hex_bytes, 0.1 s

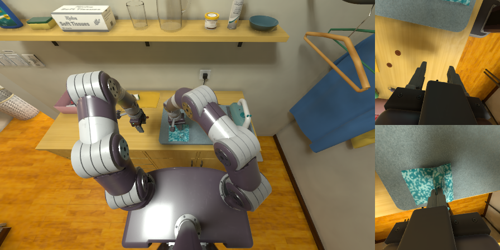R -47 694 423, 15 99 1, 99 -15 4, 4. L -281 663 412, -1 100 0, 0 0 -100, 54. Base. Head 0 57. Camera 1674, 0 84 54, 100 0 0

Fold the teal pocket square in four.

7FB7A88347B0801801FFF8008008008008008006CC800800800800800
